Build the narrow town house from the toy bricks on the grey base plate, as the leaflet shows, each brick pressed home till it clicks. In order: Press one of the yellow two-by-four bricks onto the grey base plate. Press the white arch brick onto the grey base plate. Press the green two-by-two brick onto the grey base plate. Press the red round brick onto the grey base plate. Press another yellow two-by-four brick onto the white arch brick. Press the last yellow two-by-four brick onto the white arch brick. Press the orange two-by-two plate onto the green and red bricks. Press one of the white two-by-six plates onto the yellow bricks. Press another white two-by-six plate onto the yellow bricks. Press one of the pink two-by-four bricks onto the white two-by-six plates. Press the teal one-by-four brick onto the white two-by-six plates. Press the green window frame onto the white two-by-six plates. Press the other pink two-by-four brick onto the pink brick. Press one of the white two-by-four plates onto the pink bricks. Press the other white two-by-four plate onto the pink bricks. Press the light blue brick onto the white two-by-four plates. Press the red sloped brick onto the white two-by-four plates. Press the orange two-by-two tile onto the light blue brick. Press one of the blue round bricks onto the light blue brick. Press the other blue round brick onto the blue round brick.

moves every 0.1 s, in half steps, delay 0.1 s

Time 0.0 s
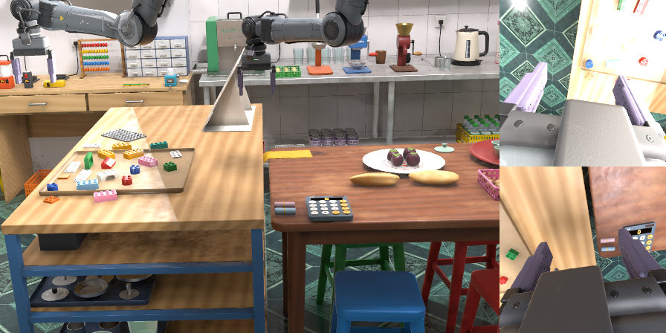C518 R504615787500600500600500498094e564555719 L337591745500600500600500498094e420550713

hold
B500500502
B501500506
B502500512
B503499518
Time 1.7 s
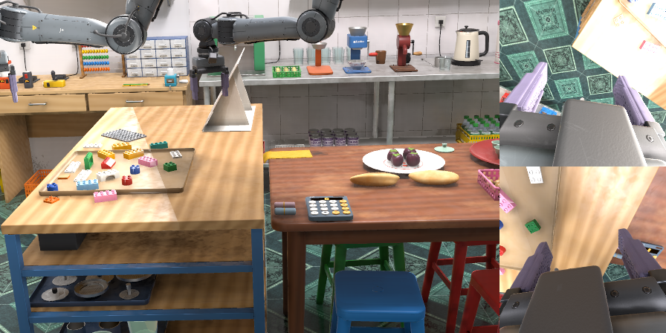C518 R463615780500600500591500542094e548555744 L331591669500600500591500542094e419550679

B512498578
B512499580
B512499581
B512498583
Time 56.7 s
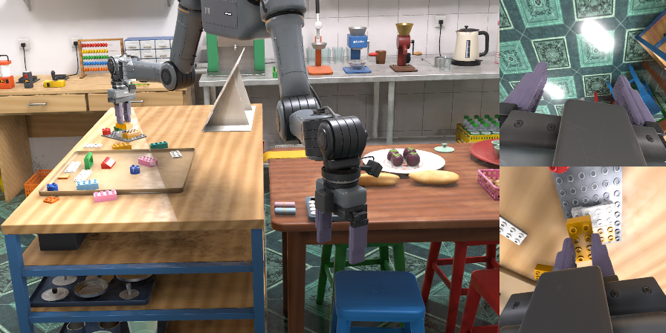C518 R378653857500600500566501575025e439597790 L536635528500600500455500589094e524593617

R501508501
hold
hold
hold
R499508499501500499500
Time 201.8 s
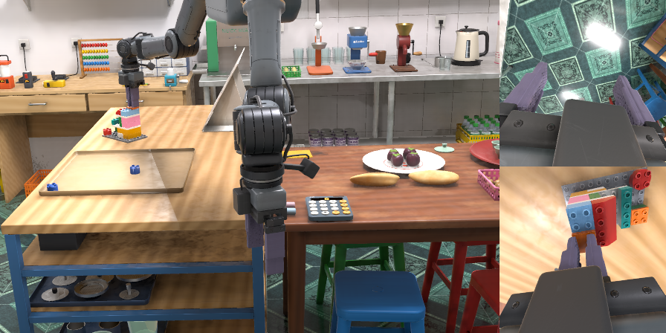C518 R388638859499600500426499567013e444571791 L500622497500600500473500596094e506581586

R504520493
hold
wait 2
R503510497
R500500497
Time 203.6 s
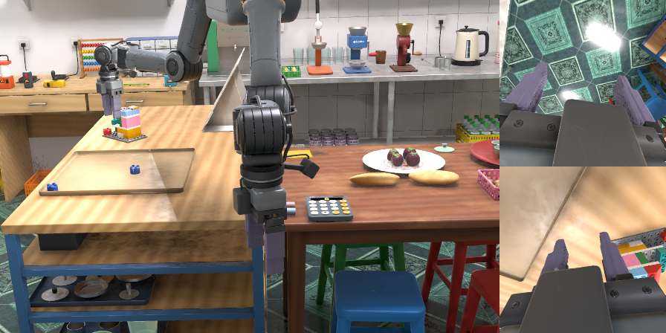C518 R376637814499600501433499574046e447585761 L501622497500600500473500596094e506581586

R472508399500508500500
R472510399500508500500
R472512399500508500500
R472510399500510500500
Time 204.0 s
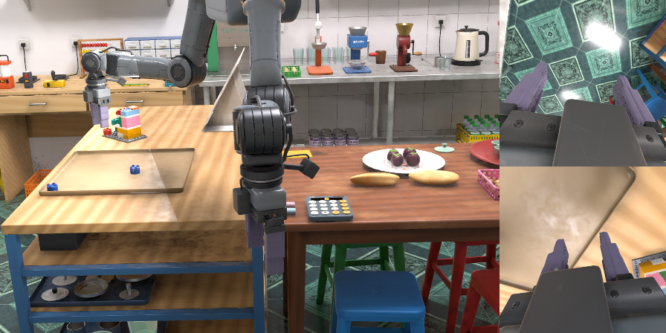C518 R369640792500600501438499579046e450587753 L501622497500600500473500596094e506581586

R472510399499510501500
R471510397499508501500
R472510399500508500500
R472510399500508500500
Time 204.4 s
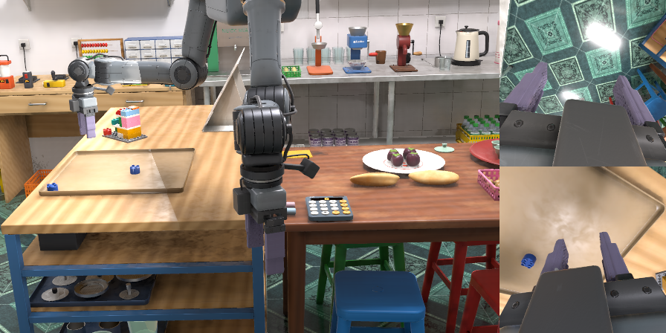C518 R363642769499600501444499583046e451588749 L501622497500600500473500596094e506581586

R472510399497508500500
R472510399497508500500
R471510397500508500500
R471510397500510500500
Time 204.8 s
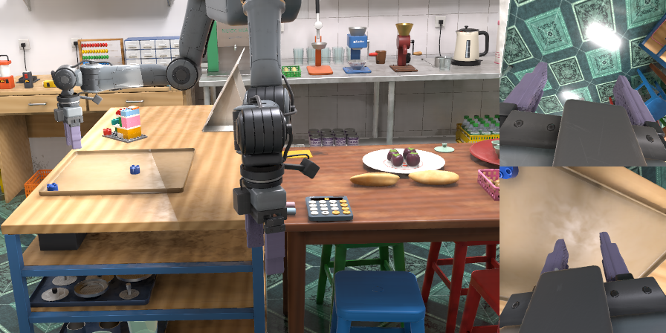C518 R357644747500600500449500586046e448587745 L500622497500600500473500596094e506581586

R472508399499508501500
R472512402499506501500
R475528410500506500500
R480542426
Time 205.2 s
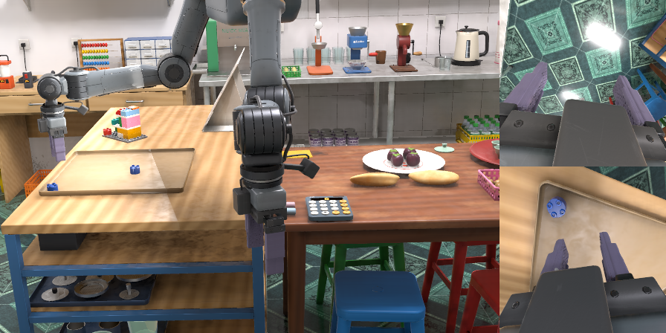C518 R351647724500600501455499589046e440584740 L501622497500600500473500596094e506581586

R489544456
R497536486
R500520500
R500506500
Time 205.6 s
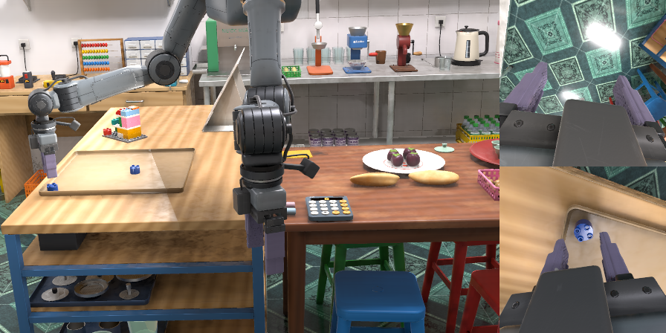C518 R348655714500600501456499590046e434581736 L500622497500600500473500596094e506581586

hold
hold
R500508500500500500494
R500518500
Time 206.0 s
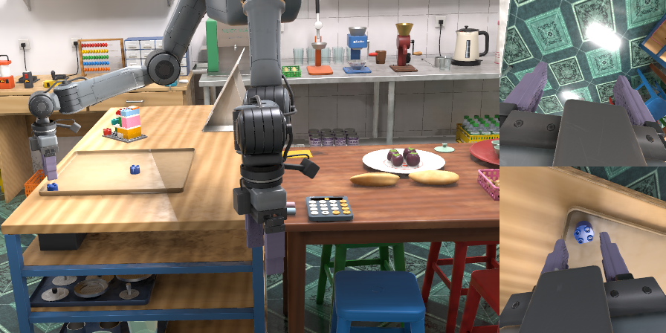C518 R348656714499600501456499590046e434581736 L500622497500600500473500596094e506581586

R499528501
R500532503
R500526503
R499518501
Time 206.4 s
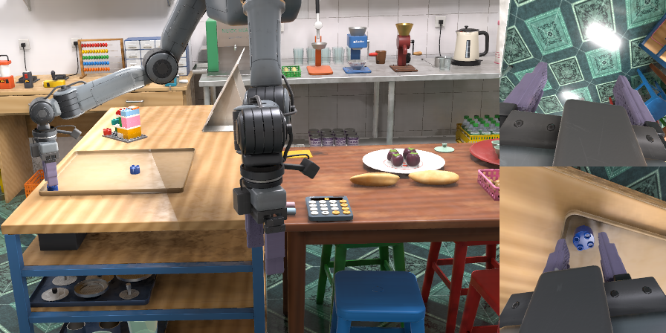C518 R348662714500600501456499590040e432580736 L500622497500600500473500596094e506581586

R500510500
hold
hold
R500500500500500500460
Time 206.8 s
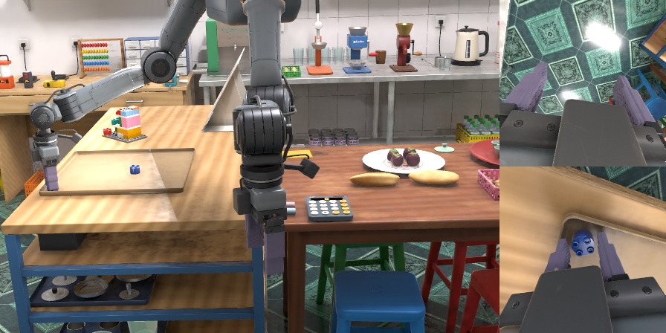C518 R348664714499600501456499590040e431579736 L501622497500600500473500596094e506581586

hold
hold
hold
hold
